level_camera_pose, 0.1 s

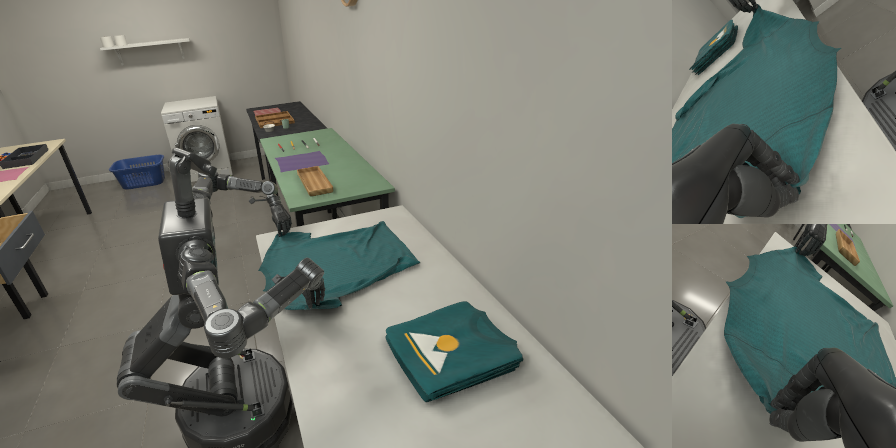R -158 925 1069, 0 100 -6, -9 6 99, 0, tips 14 38 126, 20 51 126, 4 52 126, -13 47 122, -28 49 109. L -340 984 1659, 0 100 0, -49 0 87, 0, tips 14 -38 126, 23 -51 126, 4 -52 125, -13 -47 122, -28 -49 109. Base. Camera 1817, -4 50 87, 100 7 0
R460731517500600494491506599000t500500500i500500500m500500500r500500500l500500500 L415746665500600500451500587000t500500500i500500500m500500500r500500500l500500500 B500500500

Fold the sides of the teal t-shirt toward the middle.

R459723521500600491491509599000t503523492i499488495m501494497r500501499 Lt503476491i497512495m500504498
